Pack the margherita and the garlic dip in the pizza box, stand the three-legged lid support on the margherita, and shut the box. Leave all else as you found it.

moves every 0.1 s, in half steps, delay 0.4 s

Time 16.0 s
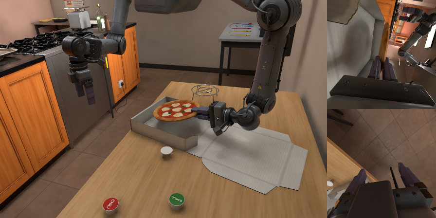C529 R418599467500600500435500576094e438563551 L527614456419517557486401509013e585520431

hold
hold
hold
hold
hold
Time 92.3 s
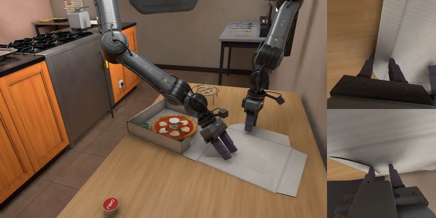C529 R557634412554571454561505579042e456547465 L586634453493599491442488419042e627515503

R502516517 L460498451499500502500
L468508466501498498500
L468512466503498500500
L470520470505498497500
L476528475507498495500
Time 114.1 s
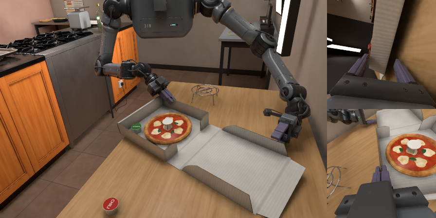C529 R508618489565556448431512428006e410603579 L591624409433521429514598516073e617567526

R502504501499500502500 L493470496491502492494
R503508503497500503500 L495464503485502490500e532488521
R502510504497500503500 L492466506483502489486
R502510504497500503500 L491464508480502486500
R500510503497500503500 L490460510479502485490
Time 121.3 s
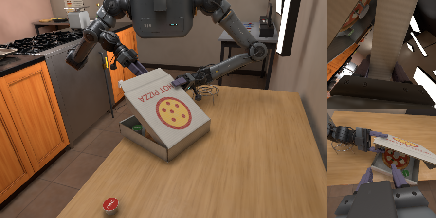C529 R476586497568567470479479405055e382582557 L505598480437488423549418472055e617581548

R516458433489458520500e528386409
R530464429489454522500e551382407
R541472425488452524500e572376409
R538490435487452523500e576392430
R527512455488456521500e569418451
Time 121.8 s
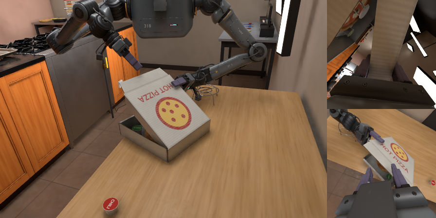C529 R474572480562578491523471407055e378552528 L505598480437488423549418472055e617581548

R507532482492470516500e538454477
R489544507495484509500e497482500
R481550520497494503500e472492515
R479550522e468492520
R487550513500500500500e477494512
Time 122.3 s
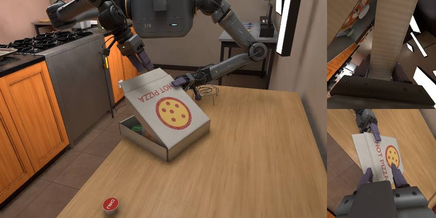C529 R483570464545589506566472430055e396523507 L505598480437488423549418472055e617581548

R496554505
R505554497
R510548490498500499489
R510534490492500491500
R511518493483500480473
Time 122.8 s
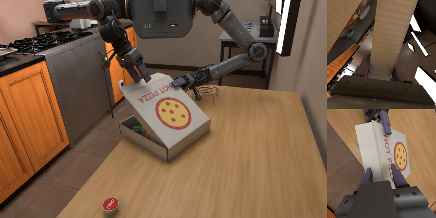C529 R479583468542590507570472434055e392519509 L504598480437489423548417473055e617581548

R511508493476500475500
R510504490476502475500
R510498490484502482500
R504502498
R503502500498500499500
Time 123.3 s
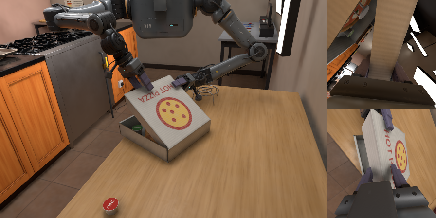C529 R481592465552585498566458438047e387527513 L505598480437488423549418472055e617581548

hold
hold
hold
L500500500502502501518
hold
hold
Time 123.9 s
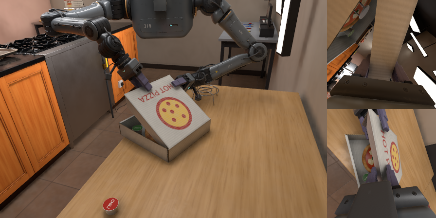C529 R482591464558581491562449441029e383530516 L505598480437489423549417472055e617581548

L500500500500500503500
hold
hold
hold
hold
L505500507
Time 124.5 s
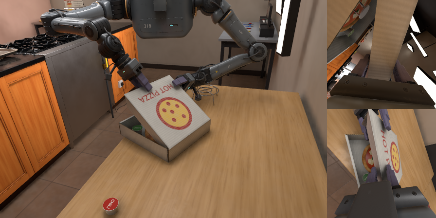C529 R482591464558581491562449441029e383530516 L505598480437488423550418472072e617581548

L516502521
L531506538
L543508551
L550502562
L551492563
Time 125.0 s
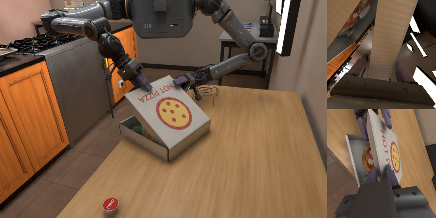C529 R482591464558581491562449441029e383530516 L505598481437488423550418472073e618581549

R497506503500500497500 L545486555
R494516508495500493500 L535488542
R488528511489500488500 L522492526
R484540516484500484500 L508496512
R482550519484500482500
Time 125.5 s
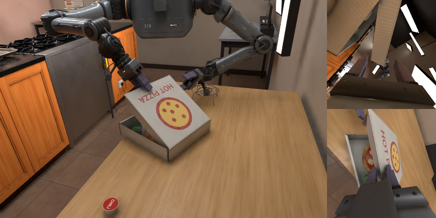C529 R482591464559581491562448441029e383530516 L518598496437489423550418472073e627573557

R482554519484500482500
R484552516484500484500
R488548511486500486500e479524537
R491544508487500487500e487526531
R494540508489500488500e491526526
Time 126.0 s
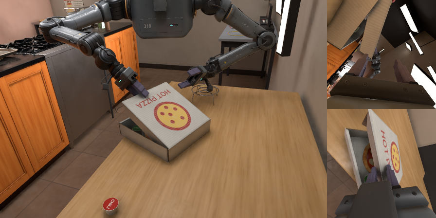C529 R478602468569571482554434448029e374539526 L522596501437488423550418472073e631568561

R495536506494500492500 L500500500
R496526505498500496500
R497514503505500504500
R497502503516500516500
R497494503522500523507
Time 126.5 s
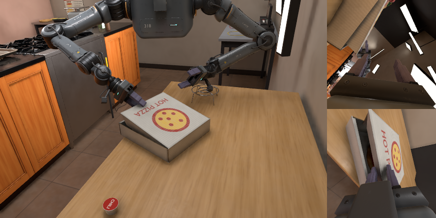C529 R475614471577559474545422457030e369547537 L522596501437488423550418472073e631568561

R496494505525500526500
R492498506525500526517
R490500510524500525500
R490500510521500522525
R490502510517500520500
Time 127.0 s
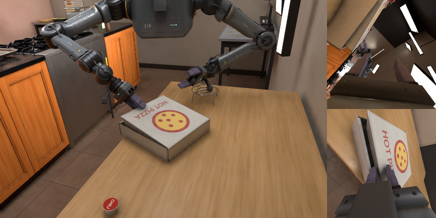C529 R474616472569570481554433448029e371546533 L522596501437488423550418472073e631568561

R490508510514500517500
R493518505511500512500
R497524503506498508500
R497528503
R497526503500500500500
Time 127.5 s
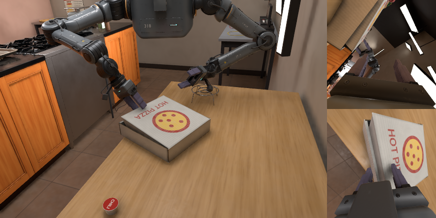C529 R472617475553585497565457437056e378540523 L522596501437488423550418472073e631568561

R496524505
R495518503
hold
R500502500
hold
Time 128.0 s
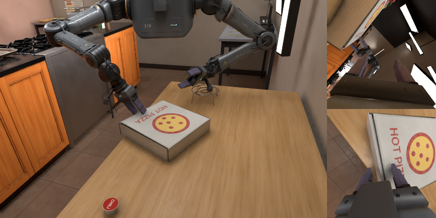C529 R471623476549587500567462436056e381542520 L522596501437488423550418472073e631568561

hold
R500486500
R499468502
R493450505498500499500
R490438510497500495500e471468520
R483436517494500492500
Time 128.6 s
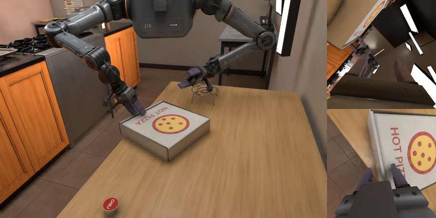C529 R470625476549587501567463436056e381543521 L522596501437488423550418472073e631568561

R479442522492500491500
R483456517494500492500
R488470511495500496500
R495486506497500497500
R499496502
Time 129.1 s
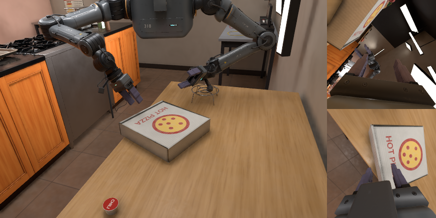C529 R467609479553585497565457438056e375536525 L522596501437488423550418472073e631568561

hold
hold
hold
hold
hold
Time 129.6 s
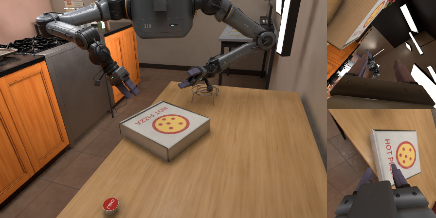C529 R465604481555583494564453439056e369534532 L522596501437488423550418472073e631568561

hold
hold
hold
hold
hold
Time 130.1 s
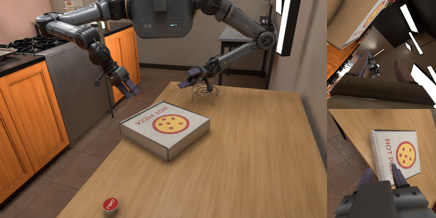C529 R465604481555583494564453439056e369534531 L522596501437488423550418472073e631568561

hold
hold
hold
hold
hold
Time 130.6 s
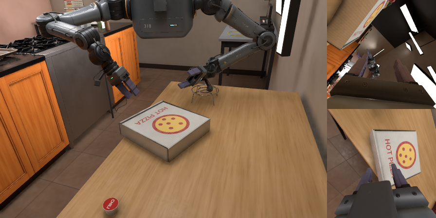C529 R465604481555583494564453439056e369534531 L522596501437488423550418472073e631568561

done
